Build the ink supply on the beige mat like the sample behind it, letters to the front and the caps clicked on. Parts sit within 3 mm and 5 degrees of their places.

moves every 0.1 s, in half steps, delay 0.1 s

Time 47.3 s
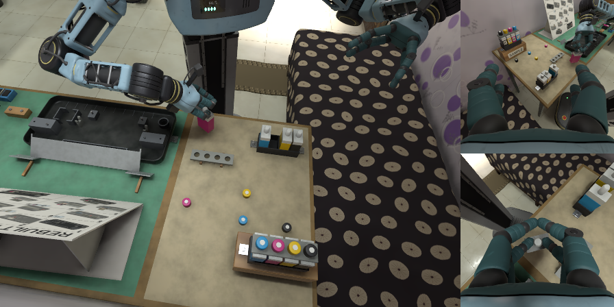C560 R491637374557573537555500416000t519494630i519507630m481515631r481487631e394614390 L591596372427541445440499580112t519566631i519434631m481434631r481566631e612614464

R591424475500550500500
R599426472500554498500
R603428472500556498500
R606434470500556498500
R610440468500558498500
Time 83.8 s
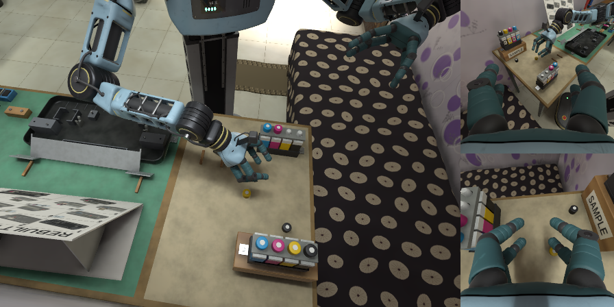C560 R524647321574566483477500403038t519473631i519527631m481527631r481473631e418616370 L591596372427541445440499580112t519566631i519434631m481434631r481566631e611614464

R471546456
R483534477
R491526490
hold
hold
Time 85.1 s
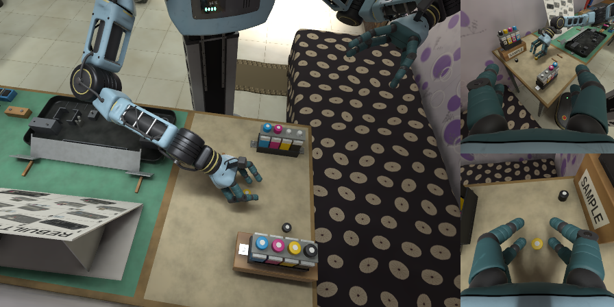C560 R521656315573566482476500403036t519473631i519526631m481526631r481473631e418618371 L591596372427541445440499580112t519566631i519434631m481434631r481566631e611614464

R498528502t500504499i500494499m500494499r500506499
R498522502t500501500i500499500m500498500r500502500
R498516502t500504500i500493499m500493499r500507499
R498510502t500499501i500503501m500503501r500498501
hold
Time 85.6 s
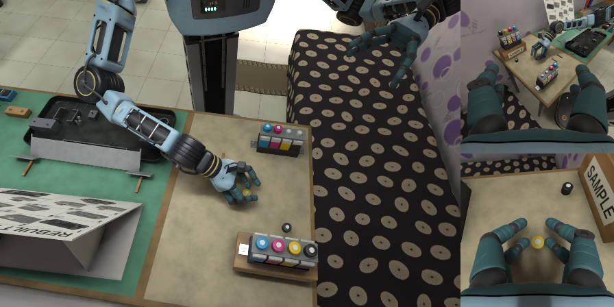C560 R521661316573566482476500403025t519478630i519519630m481519630r481480630e419620372 L591596372427541445440499580112t519566631i519434631m481434631r481566631e611614464

hold
Rt500505500i500496500m500496500r500504500
Rt500505500i500495500m500495500
Rt500505500i500495500r500505500
Rr500502500
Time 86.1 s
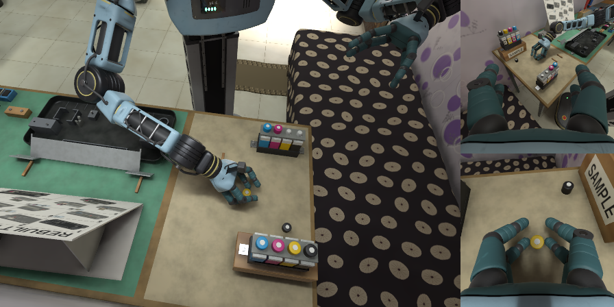C560 R521662316573566482476500403022t519481631i519519631m481520631r481481631e420620372 L591596372427541445440499580112t519566631i519434631m481434631r481566631e611614464

Rt500505498i500493498m500493498r500507498
Rt500507497i500489496m500488496r500511496
Rt500507497i500489495m500487495r500512495
Ri500493497r500512496
Rm500489496r500511496
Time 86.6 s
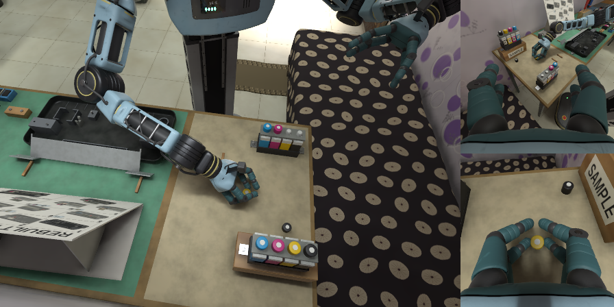C560 R521662316573566482476500403002t519489628i519508627m481517630r481483630e420620372 L591596372427541445440499580112t519566631i519434631m481434631r481566631e611614464

Rt500500501i500500501
Rt500494503i500510504m500499501r500501501
hold
R498496502i500508503
R500482504
R502464508
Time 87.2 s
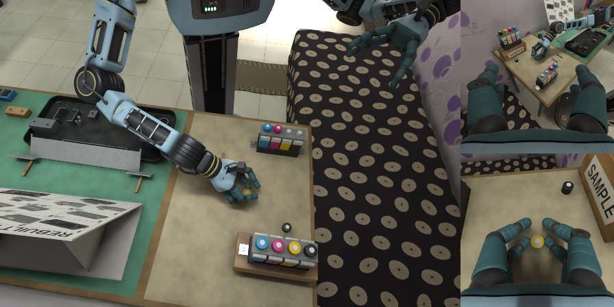C560 R521661316573566482476500403016t519484631i519516631m481519632r481481632e419620372 L591596372427541445440499580112t519566631i519434631m481434631r481566631e611614464

R513442521500502500500m500497499r500503499
R526426537500506500500
R539420556500508500500m500496499r500504499
R550422569500510498500
R559430581500510498500
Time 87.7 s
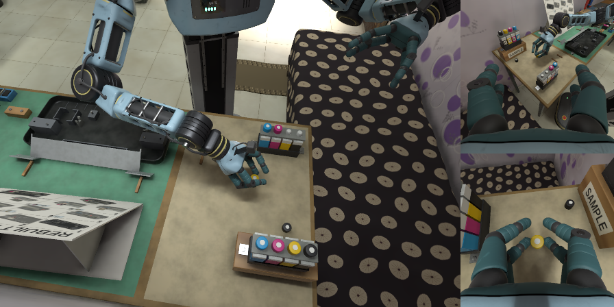C560 R527646324572566479472500404016t519484631i519516631m481518632r481482632e420618371 L591596372427541445440499580112t519566631i519434631m481434631r481566631e611614464

R563438585500510498500r500504499e540510492
R563444589500510500500m500495498
R565450590500510500500r500505499
R565460590502510500500
R563472587502510498500
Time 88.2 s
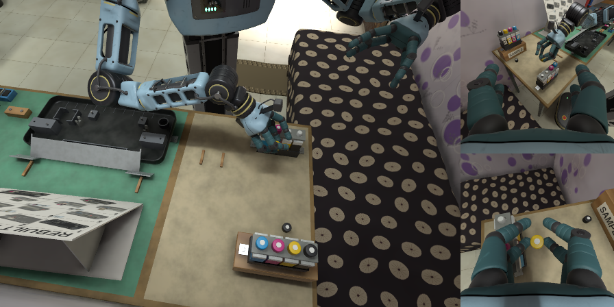C560 R541635342571566473465500406017t519484631i519516631m481518631r481482632e428621370 L591596372427541445440499580112t519566631i519434631m481434631r481566631e612614464

R552490575500508498500
R537506558m500495498r500506498
R520516535500502500500
R509518516
R500514506m500494498
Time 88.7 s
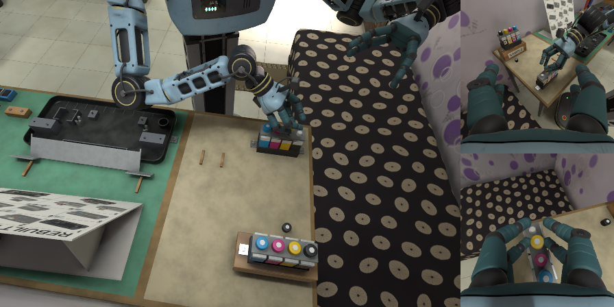C560 R551634355569565470460500408017t519484631i519516631m481518631r481482632e441626372 L591596372427541445440499580112t519566631i519434631m481434631r481566631e612614464

hold
Rr500506497
hold
Rr500507497
Rm500493499
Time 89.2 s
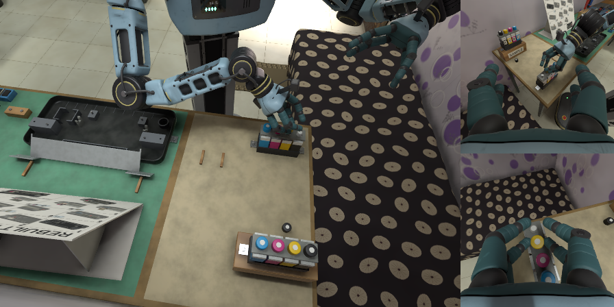C560 R551636355569565470460500408017t519484631i519516631m481518631r481482631e441626373 L591596372427541445440499580112t519566631i519434631m481434631r481566631e612614464

Rr500507498
R498500500
R498504500m500492498
R498508500
R498510502
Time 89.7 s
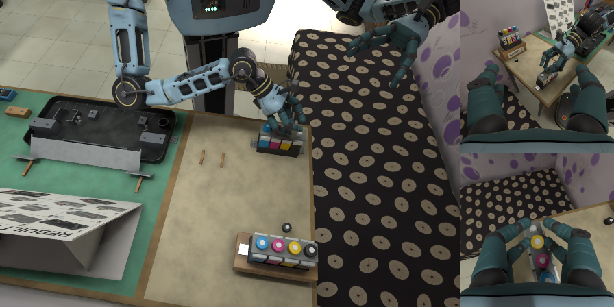C560 R551636355569566470460500408017t519484631i519516631m481518632r481483631e441626373 L591596372427541445440499580112t519566631i519434631m481434631r481566631e612614464

R498512502m500492497e496498498
R498512500t500494500i500507500m500498497r500501499
R498508500t500492500i500508500m500501497r500499499
Rm500502498r500498499
Rt500497500m500502499r500498499
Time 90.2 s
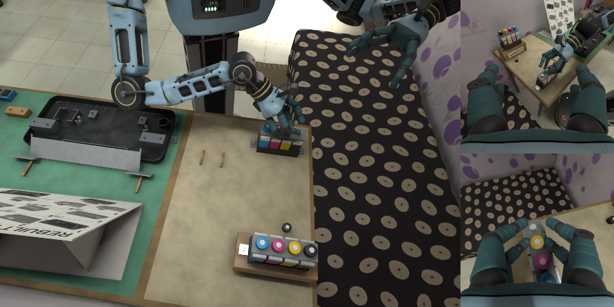C560 R551639355569565470461500408028t519478631i519522631m481519630r481481630e440626373 L591596372427541445440499580112t519566631i519434631m481434631r481566631e611614464

Rm500503500r500497500
Rm500504501r500496501
hold
Rm500503501
hold
Rm500501501
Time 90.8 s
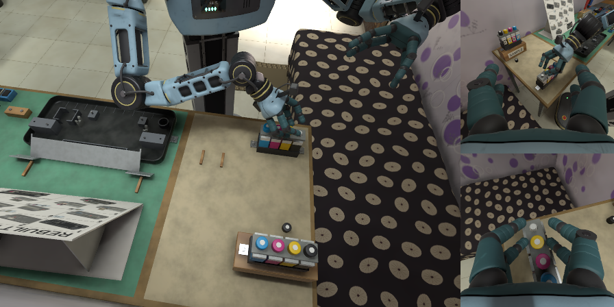C560 R551639355569565470460500408032t519476631i519524631m481524631r481477631e440626373 L591596372427541445440499580112t519566631i519434631m481434631r481566631e611614464

R498496500
R498482500
R496464494500504500500
R494456472500510498500
R493460446498520498500t500497500i500503500m500503500r500496500
R493480418498530496500
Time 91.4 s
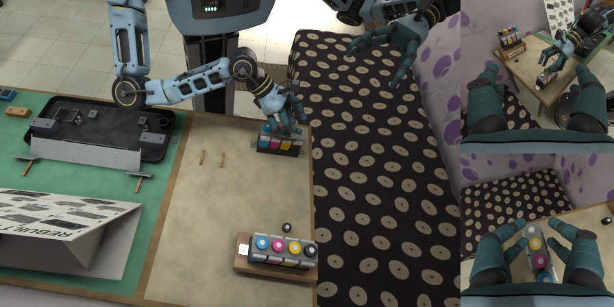C560 R551634353569565469458500409032t519476631i519524631m481524631r481477631e441625372 L591596372427541445440499580112t519566631i519434631m481434631r481566631e611614464

R490500396498542496500r500497500e518494495
R489518384496548494500e520498499
R487528383496550494500e526500503
R487538383494550496500e532502504
R487542385494552496500e542500506
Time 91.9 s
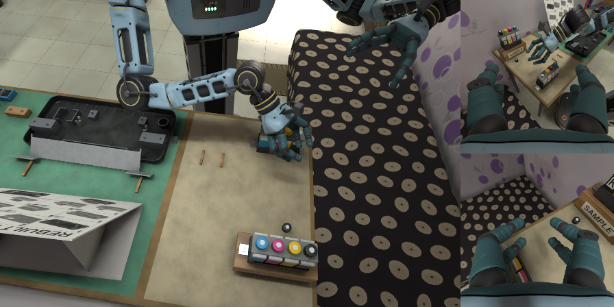C560 R549634330558563448433501426038t519473631i519527631m481527631r481473631e445624371 L591596372427541445440499580112t519566631i519434631m481434631r481566631e611614464

R487548385494552496500e550498505
R490550388494552496500e558492505
R490554392494550496500
R490552400494544498500
R491548418494532498500
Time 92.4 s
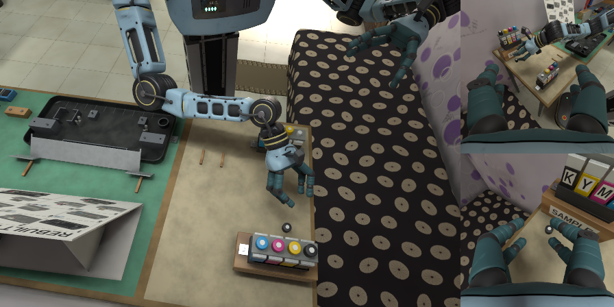C560 R546646301532559426408501460038t519473631i519527631m481527631r481473631e460622372 L591596372427541445440499580112t519566631i519434631m481434631r481566631e611614464

R491540440496520500500
R492532466
R495526486498504500500
R498516498
hold
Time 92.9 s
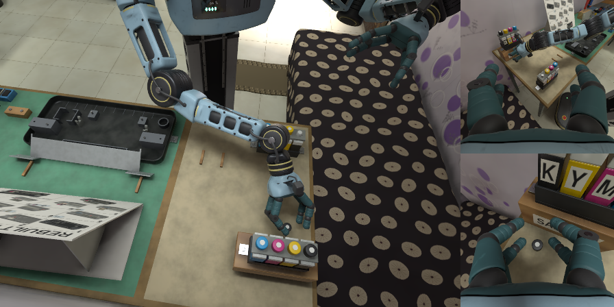C560 R545654290523558422404500472038t519473631i519527631m481527631r481473631e466620372 L591596372427541445440499580112t519566631i519434631m481434631r481566631e611614464

hold
hold
R498508500m500499500
R498518500t500504499i500494499m500494499r500506499
R498526502t500503500i500497500m500497500r500503500
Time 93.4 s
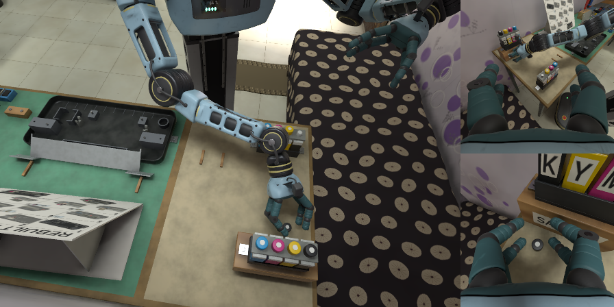C560 R545656290523557421404500472036t519474631i519526631m481526631r481474631e467620373 L591596372427541445440499580112t519566631i519434631m481434631r481566631e611614464

R498528502t500503500i500495499m500495499r500505499
R498524502t500499500i500501500m500499500r500499500
R498516502t500500501i500501500m500501500r500499500
R498508502i500501501
Rt500501500
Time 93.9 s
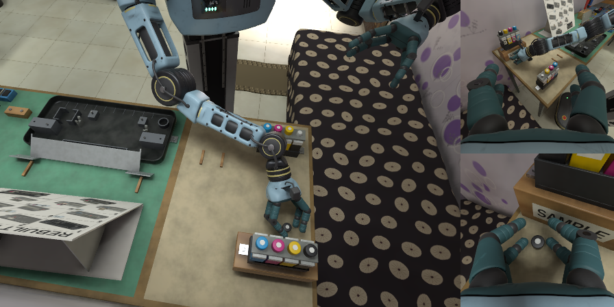C560 R545661290523557421404500472032t519475631i519524630m481523631r481476631e468620374 L591596372427541445440499580112t519566631i519434631m481434631r481566631e611614464

hold
Rt500506499i500495500m500496500r500504500
Rt500505500
Ri500495500m500496500
Rt500503500i500496500m500496500r500504500
Ri500497500m500496500
